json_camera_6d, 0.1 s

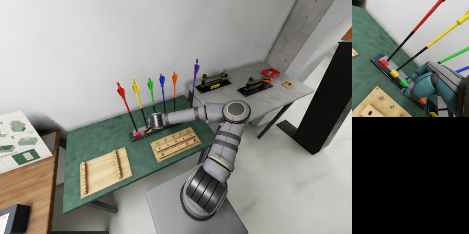R -135 68 787, -1 64 77, -41 -70 58, 9, tips 13 24 105, 13 54 106, 5 37 63. Base. Camera 825, 0 -65 -76
{"arm": {"position": [-0.135, 0.068, 0.787], "rotation": [-0.911, 0.313, -0.270, -0.413, -0.700, 0.583], "gripper": 0.009, "thumb": [0.013, 0.024, 0.105], "index": [0.013, 0.054, 0.106], "middle": [0.005, 0.037, 0.063]}, "base": [0.000, 0.000, 0.000]}

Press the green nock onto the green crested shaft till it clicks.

{"arm": {"position": [-0.121, 0.125, 0.820], "rotation": [-0.911, 0.313, -0.270, -0.413, -0.700, 0.582], "gripper": 0.010, "thumb": [0.013, 0.024, 0.105], "index": [0.012, 0.054, 0.106], "middle": [0.005, 0.037, 0.062]}, "base": [0.000, 0.000, 0.000]}
